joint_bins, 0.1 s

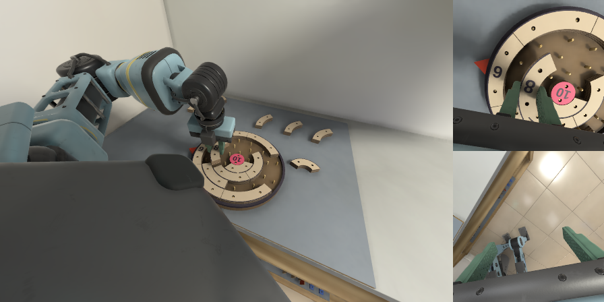R joints 152 74 -90 129 -68 104 -112, 376 -327 181, 0 0 -100, -17 -99 0, 110. L joints 129 79 -86 140 -93 96 99, 376 337 74, 12 9 -99, 62 -79 0, 28. Torso joints 270. Base. Head 52 47. Camera 204 63 410, 42 54 -73, 79 -62 0

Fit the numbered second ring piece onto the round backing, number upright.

128 128 128 128 128 128 128 255 127 128 127 128 127 127 129 58 128 128 128 128 128 128
